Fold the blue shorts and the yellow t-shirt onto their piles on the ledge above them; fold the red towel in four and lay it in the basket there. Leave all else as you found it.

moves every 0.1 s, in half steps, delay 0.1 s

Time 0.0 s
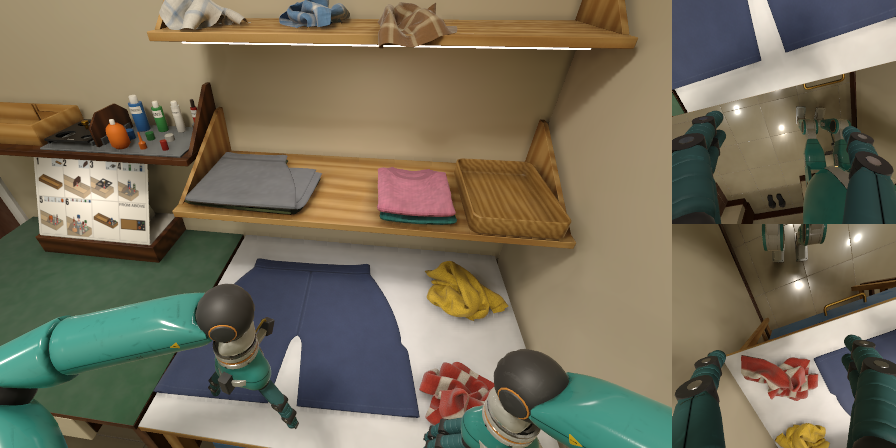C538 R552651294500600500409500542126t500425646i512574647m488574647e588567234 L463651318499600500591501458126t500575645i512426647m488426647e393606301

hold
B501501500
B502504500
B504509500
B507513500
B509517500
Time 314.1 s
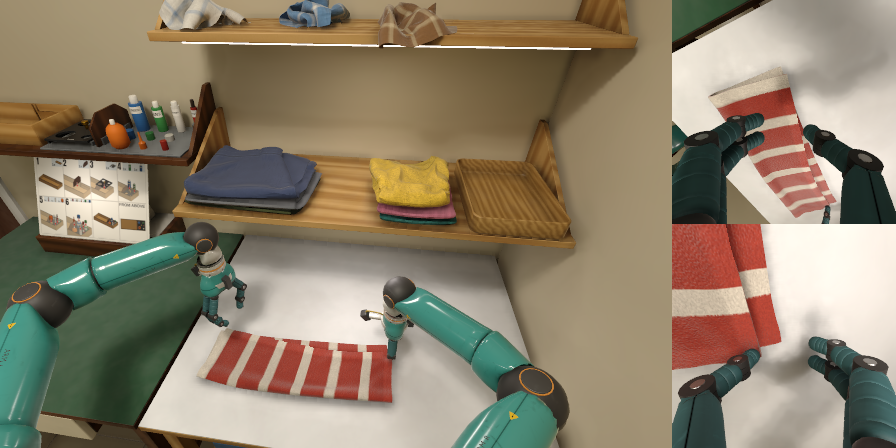C538 R535701382502599516515484597056t500463646i512536647m488536647e572632309 L429680388510599495553499585043t500530646i512470646m488471646e363626349

R485460493499518502500t500492500 L483482486502488491500
R481470495499520502500t500499500 L485484487502490491500
R477476494499524502500 L483486489504492493500
R471480492497528503500 L482486488504492493500
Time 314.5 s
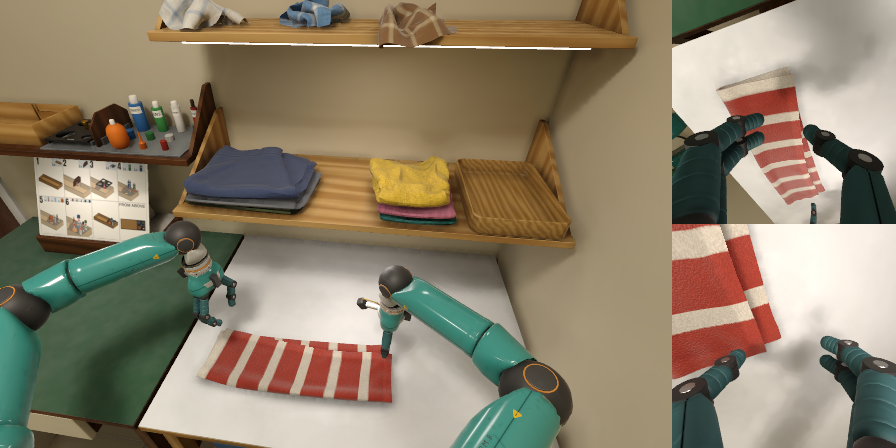C538 R531692381503599516528484595083t500449646i512548647m488548647e571629310 L426676385517599498546494589043t500530646i512470646m488471646e356625345

R465480492497528503500 L481484485501490493500
R461482491497530503500 L481486485501490493500
R456484490497532503500 L483486486502490491500
R450488488497532503500 L483488486502490491500
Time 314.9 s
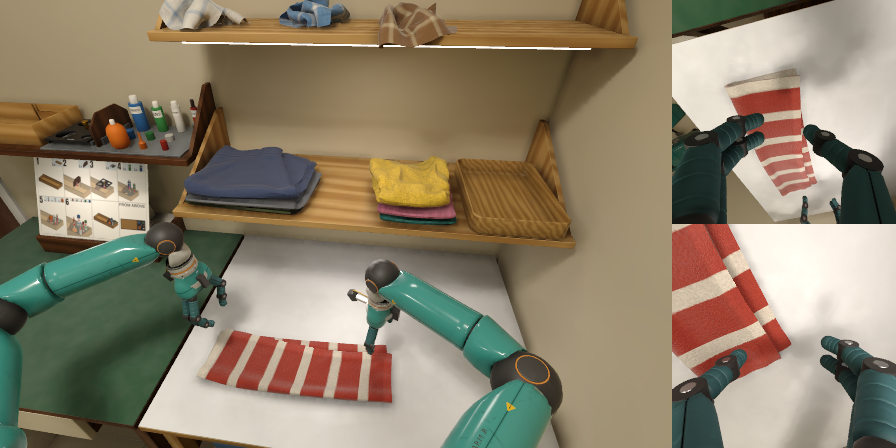C538 R524688379505599514549486586082t500450646i512548647m488549647e568627313 L422673382522598501539490592043t500530646i512470646m488471646e348624341

R449490487497532503500e474488525 L483488486502490491500
R446492487497534503500e475492524 L483488486502488491500
R446492487497534503500e471496526 L485488487503488490500
R446496487497534503500 L487490487502490491500
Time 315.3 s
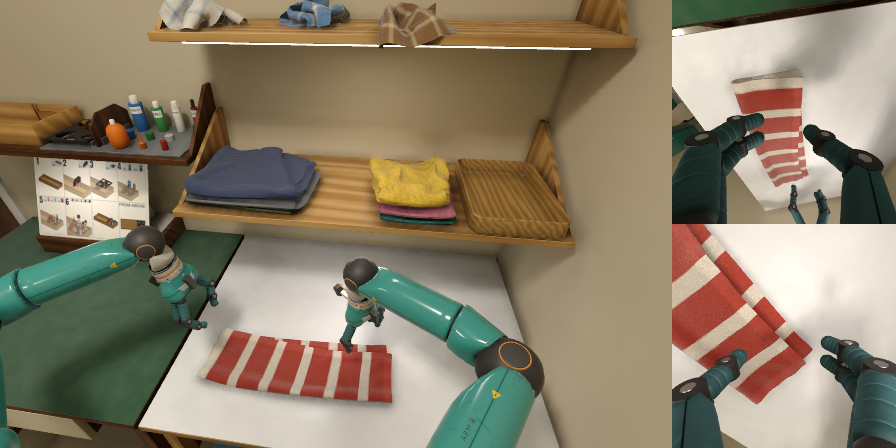C538 R513685376506599511569489571082t500450646i512548647m488549647e563626318 L418670379528596505530486594043t500530646i512470646m488471646e341623335

R448498488497536503500 L487492487502490491500
R446504487496536505500 L490494487502490491500
R445502486497536503500 L492492488501492493500
R443504484497534503500 L493492489501492493500
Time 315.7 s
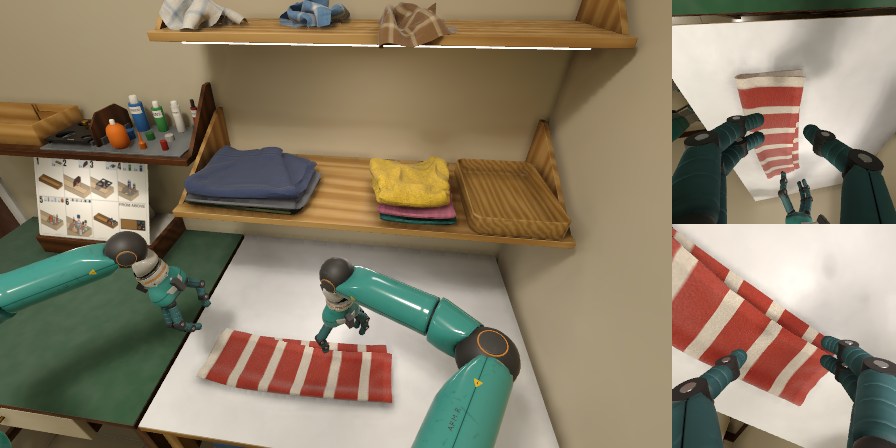C538 R501685373505600507586492551082t500450646i512548647m488549647e557626323 L416667376534594510521482596043t500530646i512470646m488471646e335621329

R443506484497534503500 L492492491502492494500
R447508485497532503500 L492494491502492494500
R449508487497532503500 L495494491501494493500
R452508486497530503500 L495496491501494493500
